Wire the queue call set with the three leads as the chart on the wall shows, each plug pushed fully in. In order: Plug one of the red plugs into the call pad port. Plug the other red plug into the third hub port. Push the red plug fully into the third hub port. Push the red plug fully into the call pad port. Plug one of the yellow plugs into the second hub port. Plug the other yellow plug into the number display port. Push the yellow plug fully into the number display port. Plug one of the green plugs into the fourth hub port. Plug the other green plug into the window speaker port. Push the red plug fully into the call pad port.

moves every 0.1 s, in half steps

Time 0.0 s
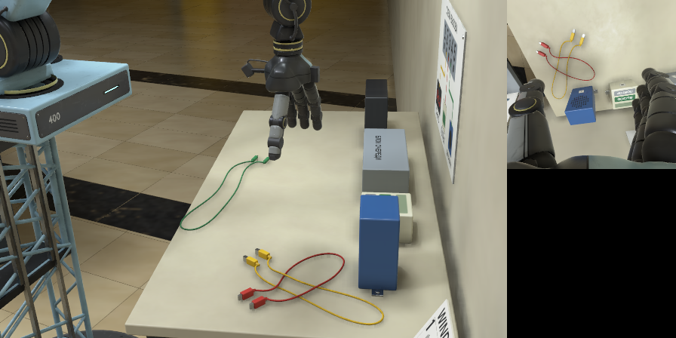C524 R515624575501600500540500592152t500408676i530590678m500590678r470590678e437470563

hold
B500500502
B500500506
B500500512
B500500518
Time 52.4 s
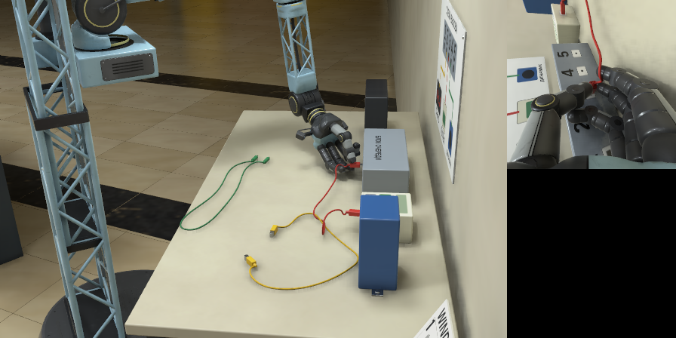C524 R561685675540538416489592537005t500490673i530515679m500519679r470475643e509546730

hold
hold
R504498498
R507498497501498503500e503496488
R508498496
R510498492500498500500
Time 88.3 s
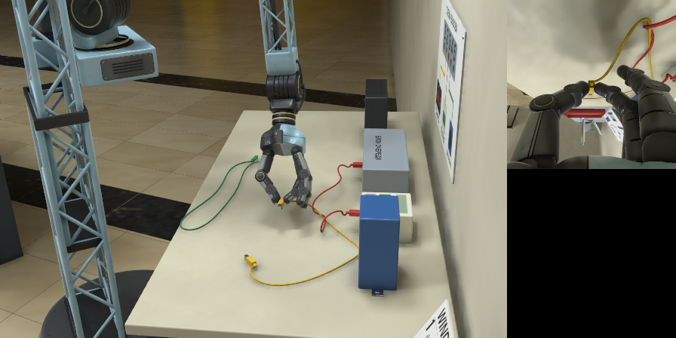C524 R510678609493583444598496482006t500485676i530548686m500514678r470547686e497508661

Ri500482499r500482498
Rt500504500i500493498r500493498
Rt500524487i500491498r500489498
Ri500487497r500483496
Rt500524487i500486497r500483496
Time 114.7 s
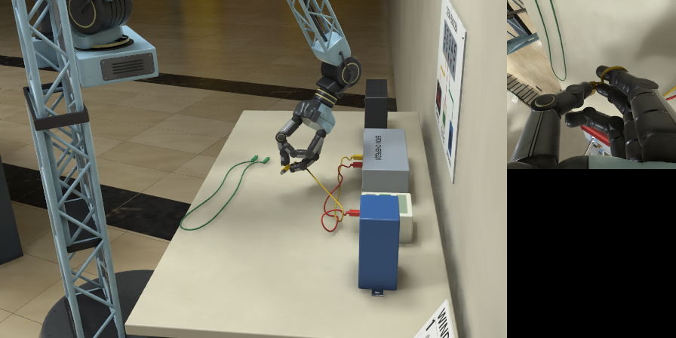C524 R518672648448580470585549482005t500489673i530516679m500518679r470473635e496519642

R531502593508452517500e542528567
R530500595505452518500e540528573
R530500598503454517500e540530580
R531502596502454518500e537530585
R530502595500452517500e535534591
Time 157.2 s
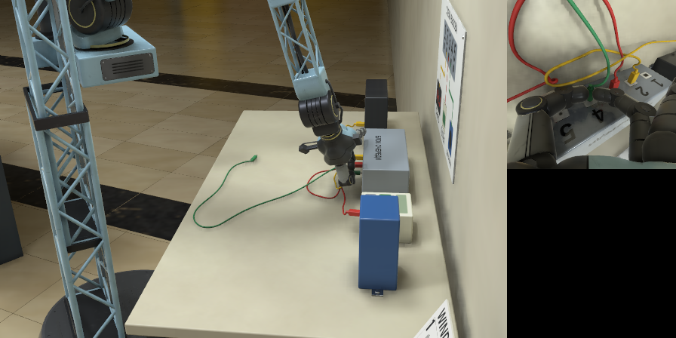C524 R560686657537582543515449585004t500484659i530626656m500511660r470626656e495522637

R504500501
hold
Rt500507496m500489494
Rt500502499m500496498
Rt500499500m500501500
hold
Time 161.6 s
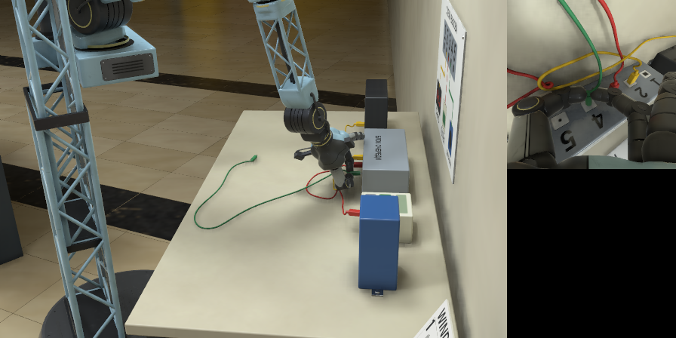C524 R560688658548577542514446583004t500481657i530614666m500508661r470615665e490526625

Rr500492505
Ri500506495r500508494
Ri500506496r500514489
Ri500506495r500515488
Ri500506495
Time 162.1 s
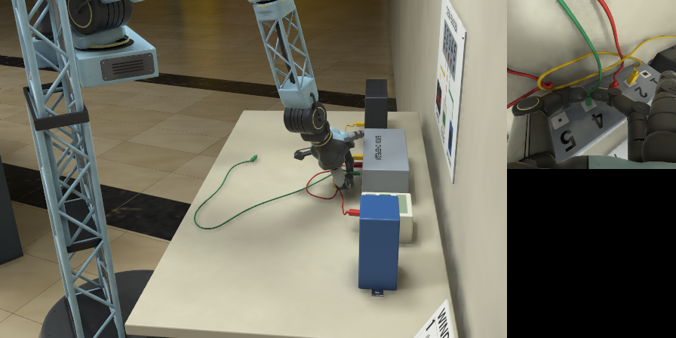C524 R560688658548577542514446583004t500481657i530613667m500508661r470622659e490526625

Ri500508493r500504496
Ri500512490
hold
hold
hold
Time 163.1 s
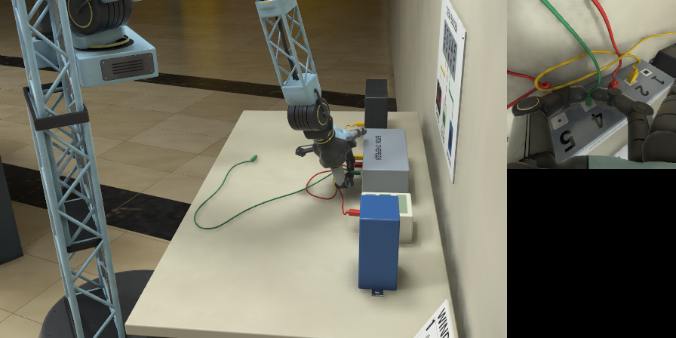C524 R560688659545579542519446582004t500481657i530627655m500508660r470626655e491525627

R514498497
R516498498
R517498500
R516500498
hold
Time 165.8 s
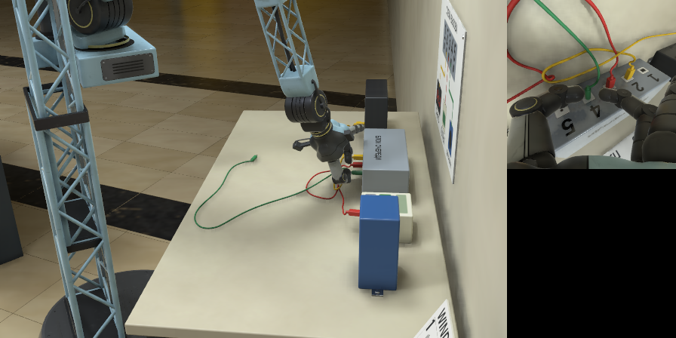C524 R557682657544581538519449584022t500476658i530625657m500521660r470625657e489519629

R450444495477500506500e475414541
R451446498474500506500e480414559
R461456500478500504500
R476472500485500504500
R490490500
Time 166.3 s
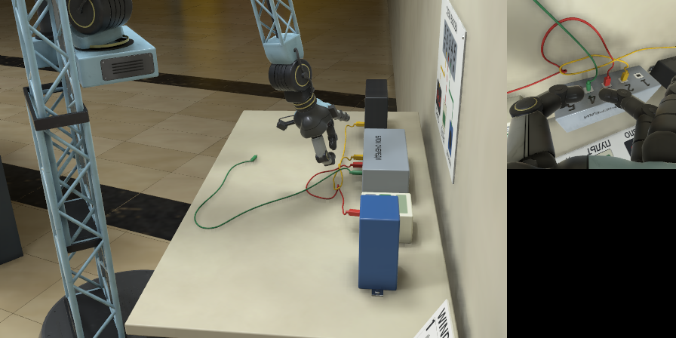C524 R547671656541588523521466592022t500476658i530625657m500521660r470625657e484500642

hold
hold
hold
R488480511499490502500m500499500
R474460524497480501500t500502499i500498501m500496499r500497502
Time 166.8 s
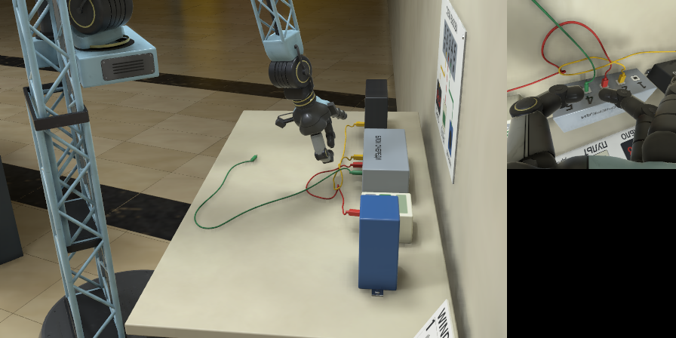C524 R545668657539589524517467593021t500476658i530624657m500521660r470625657e482499641

R454450539493468500500t500501500i500500499m500499500r500499500
R437458557490456500500t500503499i500499501m500496499r500498502
R428484567490448500500t500501500i500502498m500501500r500502498
R421510570490446500500m500501501e503492521
R420524572490444500500t500499500m500502501e513502521
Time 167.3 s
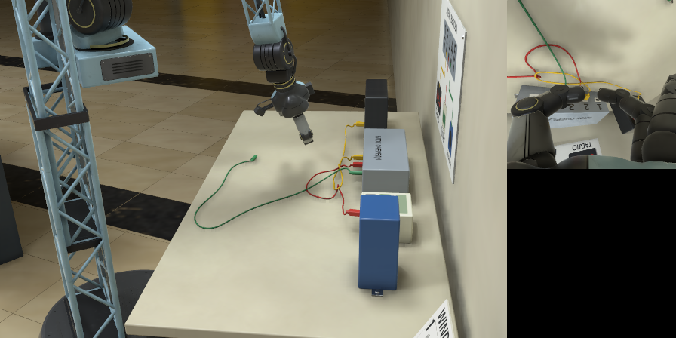C524 R527663674528591530475477594018t500478658i530621660m500519660r470624657e477489647

R419526573488444499500
R420524572489444498500i500503497r500501500
R421524570491446496500i500503497
R425524565492450494500i500503497
R430524564493452496500i500503497
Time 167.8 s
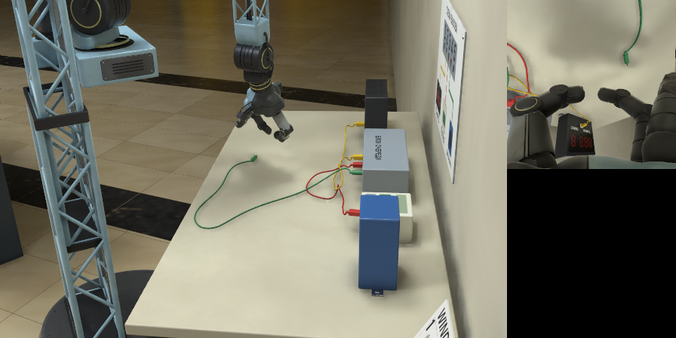C524 R506670693516593532431487571019t500478657i530618663m500520660r470625656e485491663

R436532558493456496500i500503497e537524566
R440546553493460496500i500503497e543542554
R444554547494462494500i500504496e550552555
R455550537496468495500
R469540528498478496500i500506495
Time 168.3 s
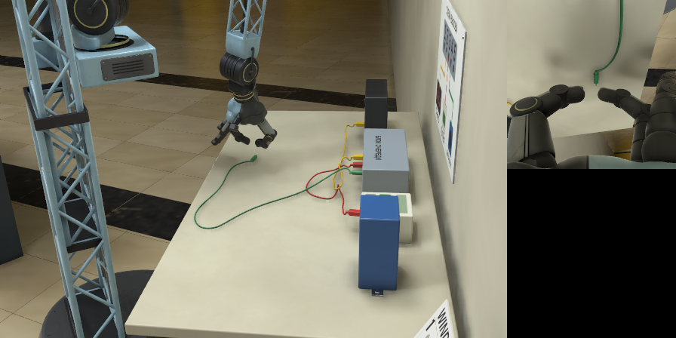C524 R492683705509594532410494543019t500478657i530615665m500520660r470625657e497502680

R484522513
hold
Ri500505496
Ri500505496
R501502503500498500500i500505496
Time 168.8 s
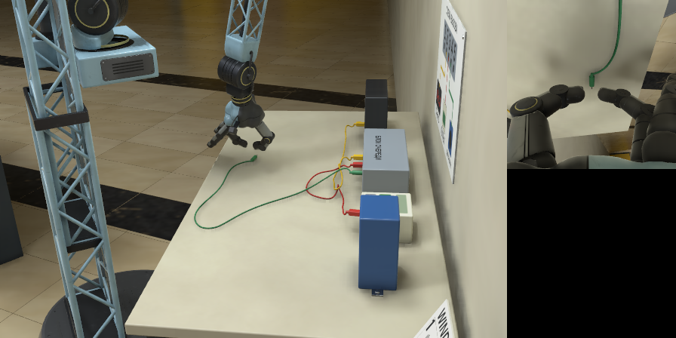C524 R490684706509594532409495541019t500478657i530621660m500520660r470625657e499505685

R500510507i500504496
R500522514500496500500i500503497
R503532521500496500500
R504538522500496500500
R500536514
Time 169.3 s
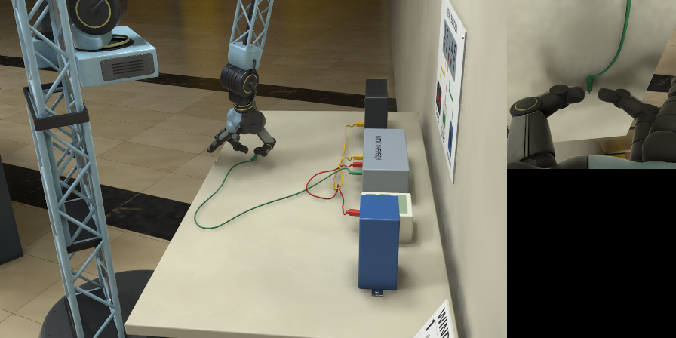C524 R491692711508594532408495538019t500478657i530624657m500520660r470625657e503512690

R500530507500498500500
R502524501
R500520500
R500516500
R500512500
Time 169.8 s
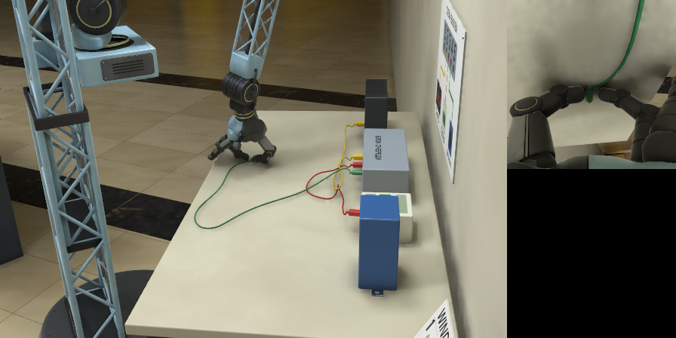C524 R491698711508594533407495537019t500478657i530625657m500520660r470625657e507519693

R498506499t500500501
hold
Rt500499502
hold
Rt500500502m500498500
Rt500504502m500495500
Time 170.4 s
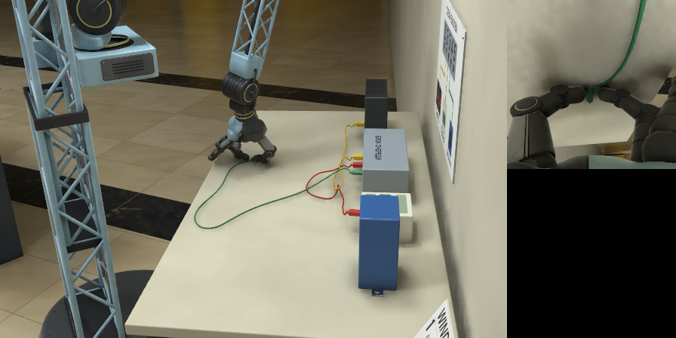C524 R491698711508594532407495537017t500479657i530625657m500519660r470625657e507519694

hold
Rt500503501m500495500
Rt500503501m500495500
Rm500495500
Rt500503501m500495500
Rt500500499i500499501m500495497r500499501
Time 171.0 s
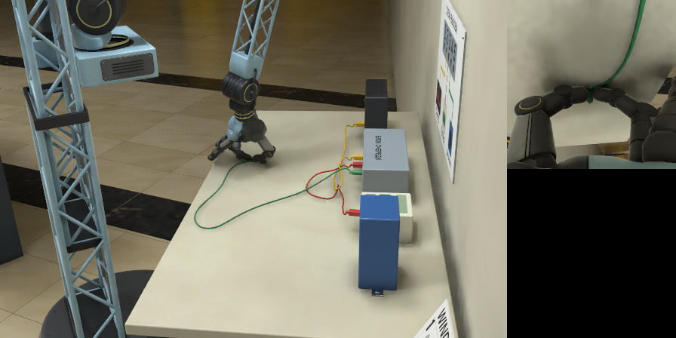C524 R491698711508594532407495537006t500483657i530625657m500512661r470625657e507519694

R499504502t500500499i500496503m500496497r500497502
R499498502t500502499i500495504m500494497r500497503
R500490500i500495504m500495498r500497502
R498484499t500503500i500497503r500495504
R498478499t500504499i500495504m500495498r500495504
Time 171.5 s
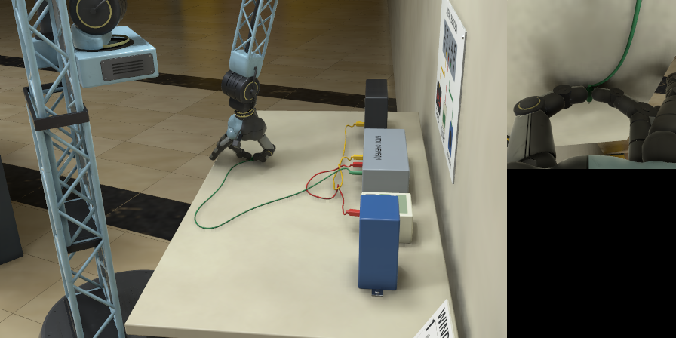C524 R491696711508594532407495538005t500483657i530619661m500510660r470620661e506517693

R500468500t500505498i500493505m500494497r500492506e483466486
R500460500i500493505m500493497r500492506e478456483
R500456500t500506497i500492505m500492496r500493505e474452482
R500460500i500493505m500491496r500494504e474456482
R500476500t500507497i500493504m500490495r500495503e485474487
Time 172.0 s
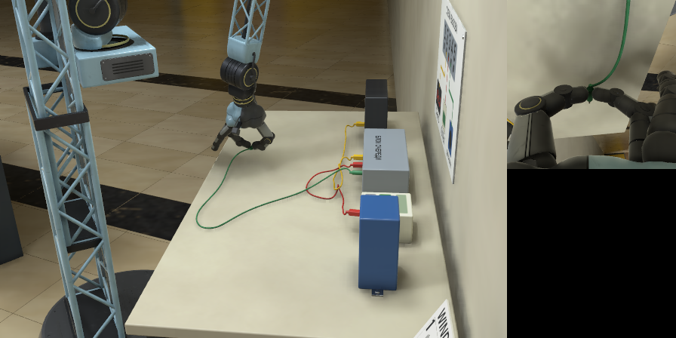C524 R491686711508594532407495538004t500483658i530609669m500511660r470610668e500506690

Rt500507496i500494504m500489494r500495503e496492495
Rt500508496i500494503m500488493r500494503
Rt500509495i500494503m500487492r500494503
Ri500507495r500507496
Ri500516490r500516490
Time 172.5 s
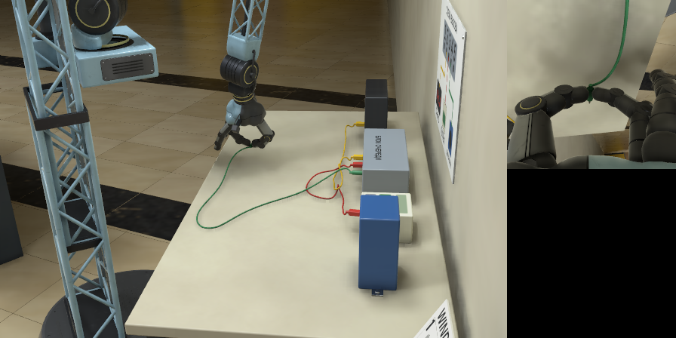C524 R491685711508594532407495538004t500484658i530602673m500511661r470604672e500505689

Ri500516490r500515489
Ri500514490r500513490
Ri500512490r500510491
hold
hold
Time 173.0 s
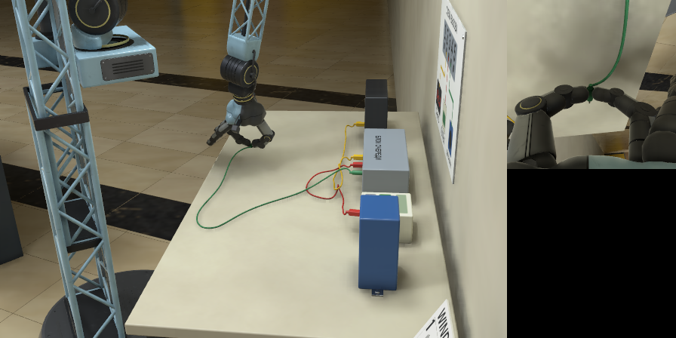C524 R491685711508594532407495538004t500484658i530625657m500511661r470623659e500505689

Rr500506495
hold
hold
R506492480500504500500
R513484456500510500500e487482448
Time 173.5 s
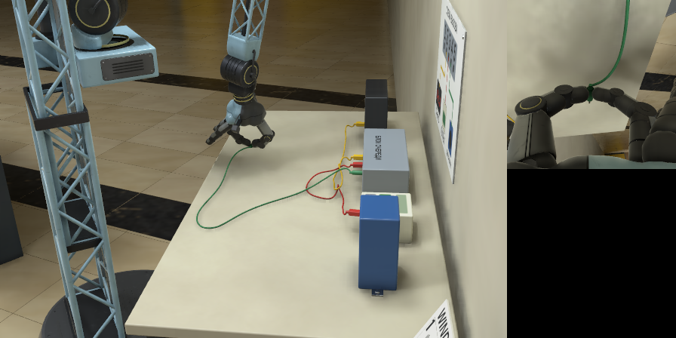C524 R491684710508594532408495539004t500484658i530626655m500511661r470627655e499505687

R517478429499518502500e477476417
R522476411499522502500
R526480401502524501500
R525486396502526501500
R524492393499526502500
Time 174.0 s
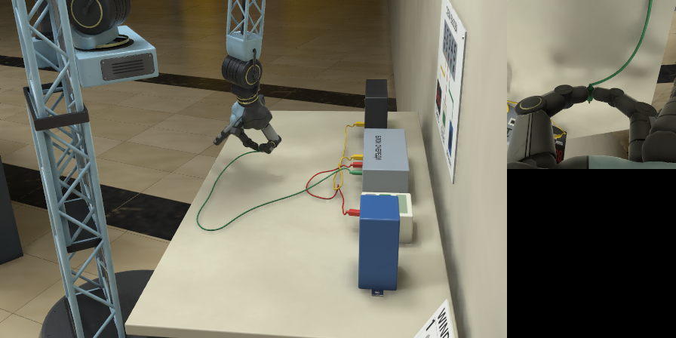C524 R497679685513594530418493557004t500484658i530626655m500511661r470627654e490499660

R523498395499526502500
R523500395500528500500e454502394
R522500392500528500500e446504394
R522500392501526503500e442506400
R524500393499526502500e444508411
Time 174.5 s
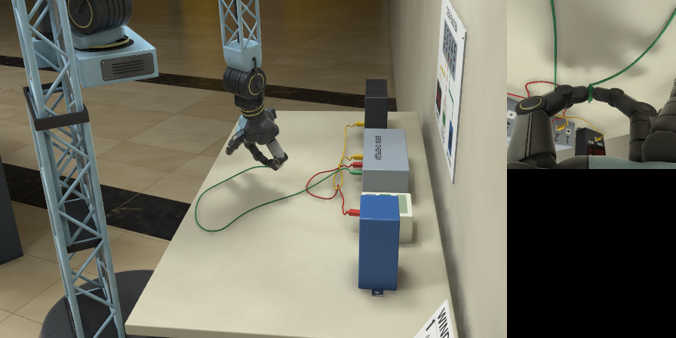C524 R503679656519595526435492576004t500484658i530626655m500511661r470627654e477499632

R524500393500526500500e459506436
R524500393500526500500e483504472
R524500393500526500500e499504497
R524500393499528502500e507506504
R522500392499528502500e511510502
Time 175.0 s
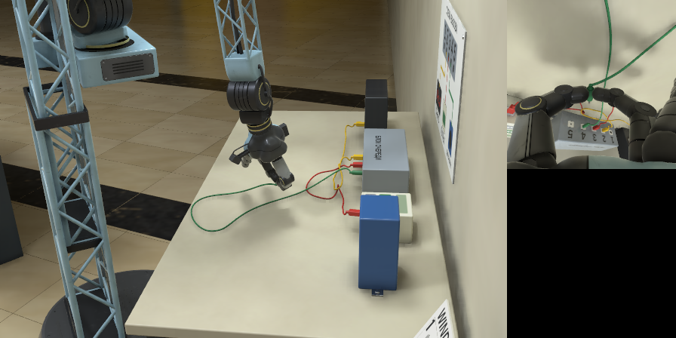C524 R510679626524595521456491589004t500484658i530626655m500511661r470627654e473501625

R524500393500526500500e511514498
R524500393500526500500e512518493
R524500393499526502500e512522493
R524500393499526502500e513524492
R523502395500526500500e515530488
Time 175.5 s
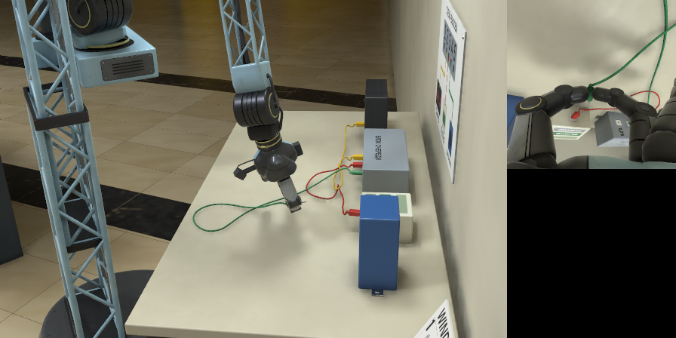C524 R516679596527595516480490597004t500484658i530626655m500511661r470627654e477506624

R526504394500526500500e515534486
R528508394499526502500e516540484
R533514397499526502500
R538518400498524499500
R542524405498522499500
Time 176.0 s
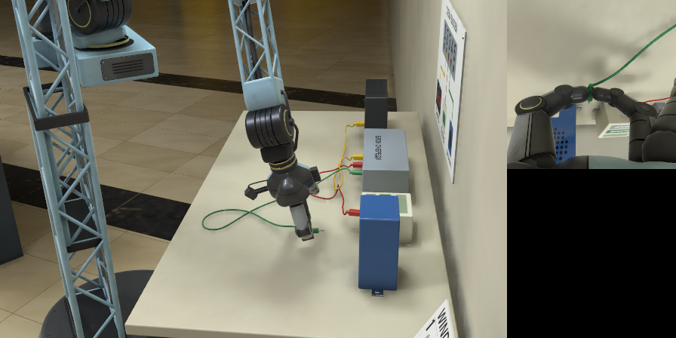C524 R524681568529595510503488599004t500484658i530626655m500511661r470627654e482519620

R542526413498522499500
R537522431498518499500e514556483
R526516450498512499500e506540485
R514508473
hold
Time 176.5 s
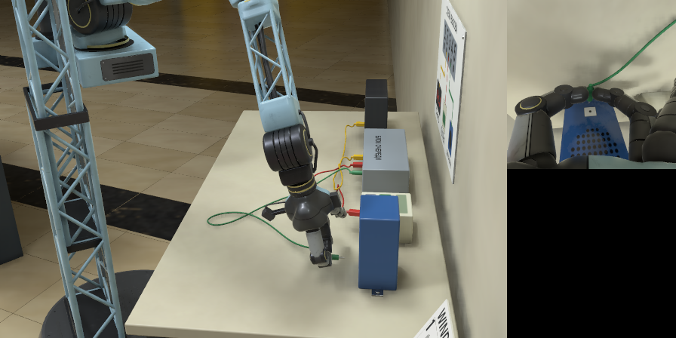C524 R533686551530595507517488598004t500484658i530626655m500511661r470627654e486533616

hold
R499498502498502499500
hold
R502500501500500500500
R510498500508498498500
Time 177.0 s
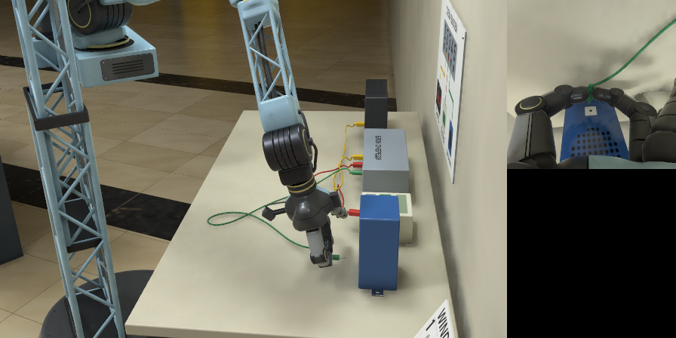C524 R533686551530595506518489598004t500484658i530626655m500511661r470627654e486532616

R518498498515498496500
R521498497517498497500
R524498497512498496500
R519498496507498497500
R514500497
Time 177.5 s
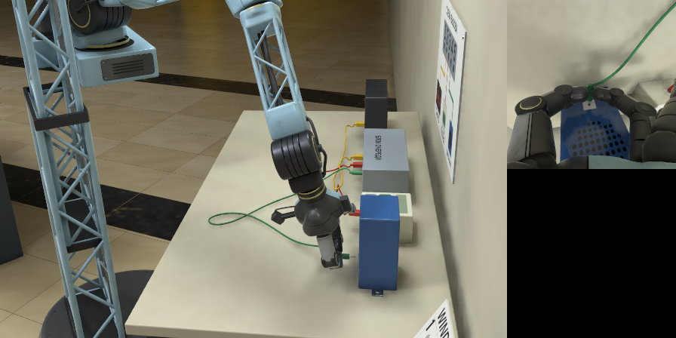C524 R538686551532593517515477596004t500484658i530626655m500511661r470627654e486539613

R511498498
R510498500
R506500499
R504500501
hold
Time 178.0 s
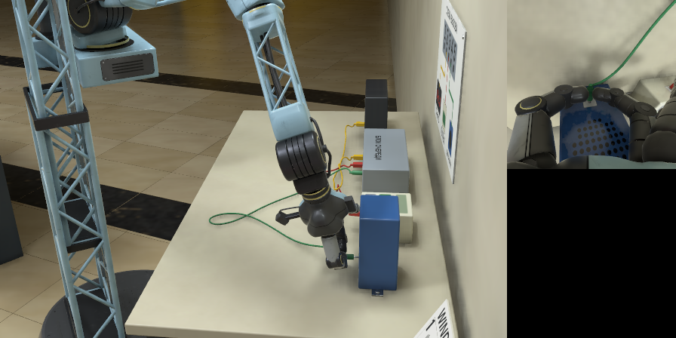C524 R540686550532593517515477596004t500484658i530626655m500511661r470627654e486540613

hold
R506500499
R507500500500502500500
R510500500
R510498500
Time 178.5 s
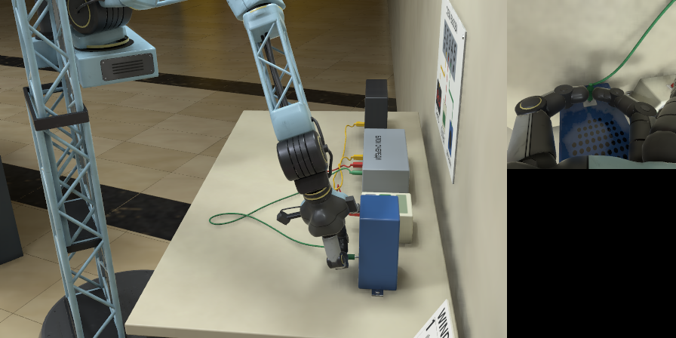C524 R541686550533593517516477596004t500484658i530626655m500511661r470627654e487540613

hold
hold
Rt500507496m500490494r500499500
R503500499t500502499m500496498r500500501
Rt500499500m500501500r500501499
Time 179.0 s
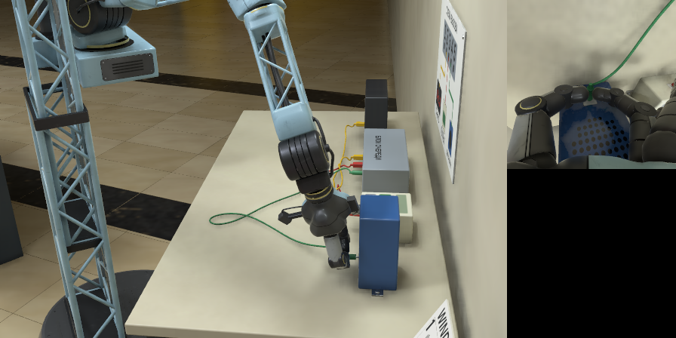C524 R542686550533593517516477596004t500484658i530626655m500511661r470625657e487540613

hold
Rt500498500
R500500500m500502500
Rt500497500i500499501m500505500r500499501
Rt500494500m500508500
Rm500507499r500498502
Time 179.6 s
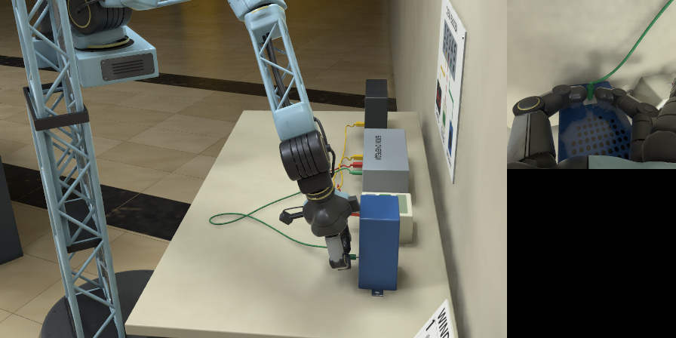C524 R542686550533593517516477596013t500480658i530626656m500516661r470627655e487541614

Rt500497500i500499501
hold
Rm500501500r500499501
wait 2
R499500502
R498506503500502493500
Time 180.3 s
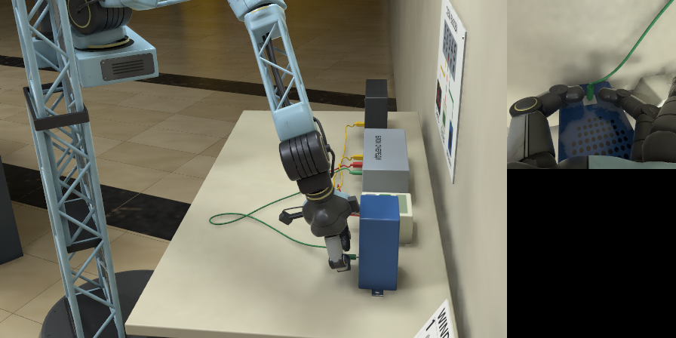C524 R542686550533593517516477596020t500477658i530625657m500520660r470625657e487541613

R494510506500504486500
R491512503500504483500
R494512506501504484500
R497506505
R497500501499500497500
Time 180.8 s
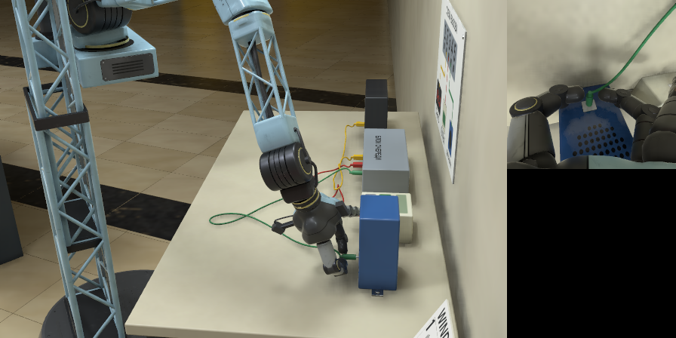C524 R541689551544588516516475595020t500477658i530625657m500520660r470625657e481539607

hold
hold
Rt500502500m500499500
Rt500505500m500495500
Rt500505500
Rt500504500m500495500
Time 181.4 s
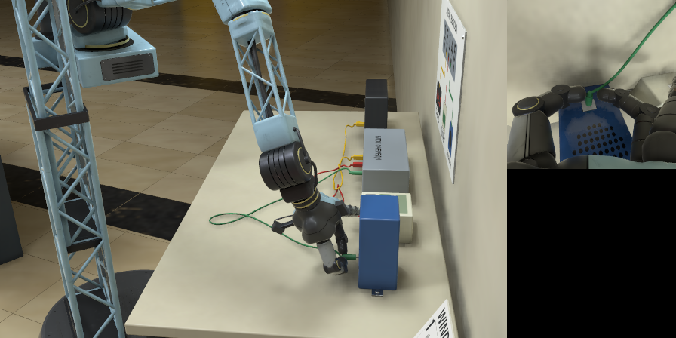C524 R541688551544588516516475595014t500480658i530625657m500518660r470625657e481539607

Rt500499500m500495500
Rt500498500m500494500
Rm500494499
Rm500494499
Rm500494499
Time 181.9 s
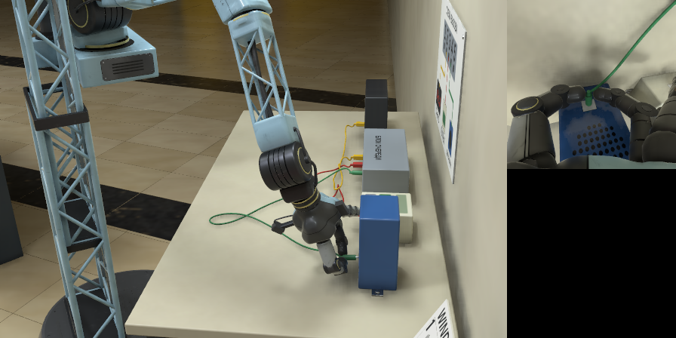C524 R541688551544588516516475595010t500479658i530625657m500512661r470625657e481539607

Rm500494499
Rm500494499
Rt500505498i500499501m500495497
Rt500512495i500494505m500485490r500497503
Rt500518490i500493506m500476482r500493506
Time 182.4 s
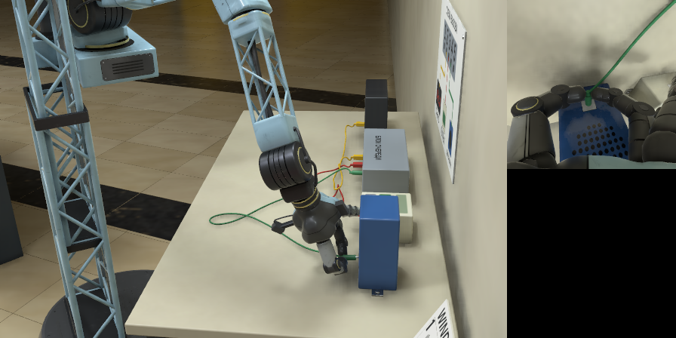C524 R541688551544588516516475595006t500480658i530623658m500509661r470624657e481539607

Rt500519490i500492506m500473480r500491508
R502500501i500492506r500492506
Ri500492506r500492506
Rt500517490i500492505r500493505
Ri500492505m500473480
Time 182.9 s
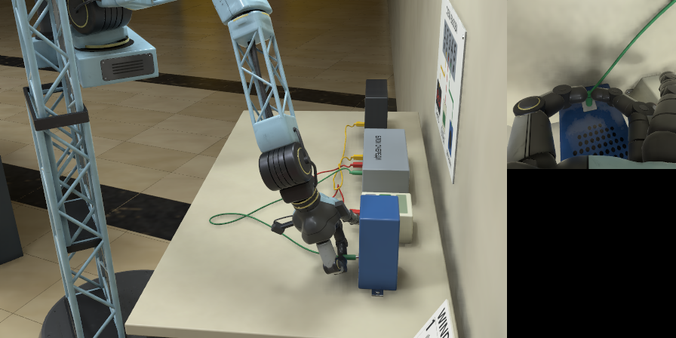C524 R541689551544588516516475595004t500482657i530611668m500509660r470608670e480539607

Ri500507495r500506496
Ri500515489r500506496
Ri500515489r500506496
Ri500510491r500506495
Rr500506495
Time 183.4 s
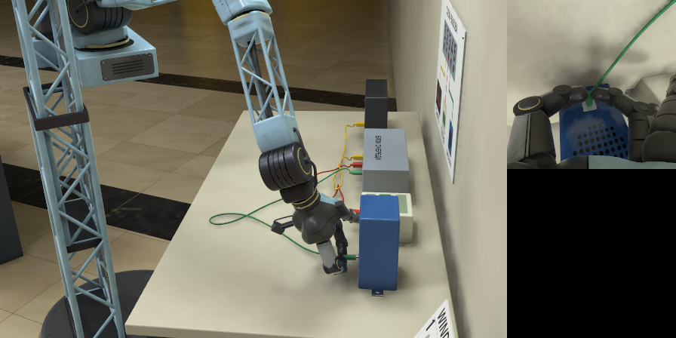C524 R541689551544588516516475595004t500482657i530623658m500509660r470613667e480539607

Rr500506495
hold
hold
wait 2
R505498503501504503500e501496503
R508496503501506506500
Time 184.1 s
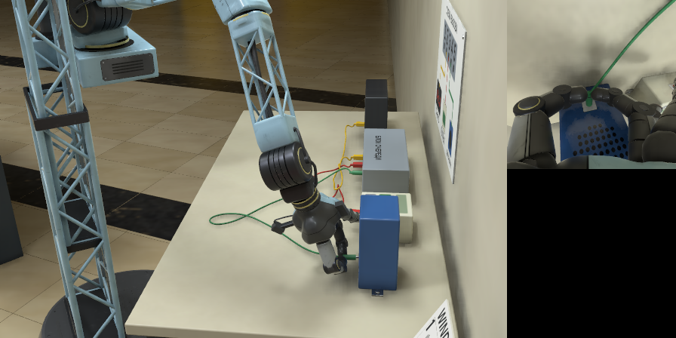C524 R541689551544589515517475595004t500482657i530626655m500509660r470614666e480539607

R512496501501504503500
R514500500
R514500500
R517498500
R519498501
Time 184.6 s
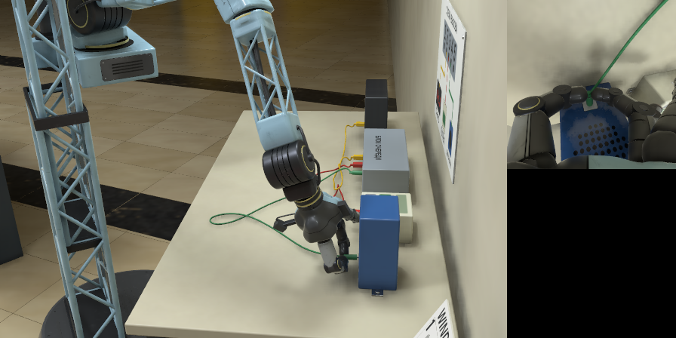C524 R542688551543589515520475595004t500482657i530626655m500509660r470614666e481539608

R522498500
hold
hold
R512498501
R507498500
R506498502
